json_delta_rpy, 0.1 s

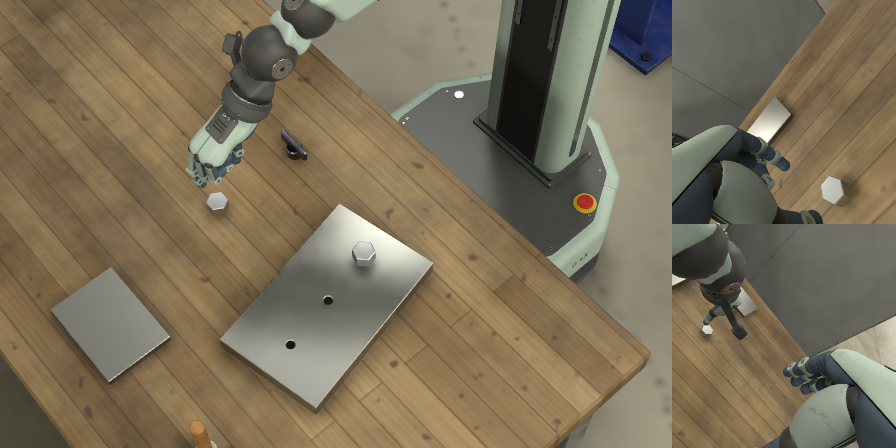R 456 -93 302, 0 0 -100, 100 0 0, 81, tips 13 -10 103, 18 89 104, 3 90 105, -11 90 102. L 659 53 97, 0 0 -100, -100 0 0, 28, tips 12 -11 104, 12 -68 105, 5 -37 62, -8 -34 56. Camera 1050 820 1353, -31 -41 -86, -76 65 -3

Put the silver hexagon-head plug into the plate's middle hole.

{"left": {"position": {"x": 1.2, "y": -1.3, "z": -3.9}, "grip": 0.36}}
